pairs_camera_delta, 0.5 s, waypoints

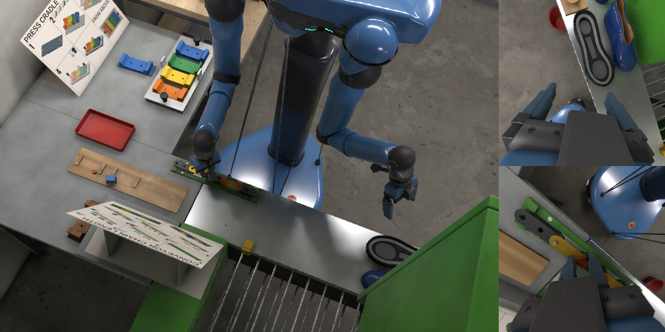R -153 20 1695, -3 43 90, 86 -44 24, 26. L 480 127 1507, 20 67 72, -79 54 -29, 94. Base. Camera 1589, 4 -43 -90

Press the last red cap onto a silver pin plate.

R: position x=-65 y=-16 z=-31 rotation rx=-1.6 ry=-3.8 rz=-5.5 | L: position x=+0 y=+0 z=+0 | base forward=+0 left=+0 turn_left=+0.0
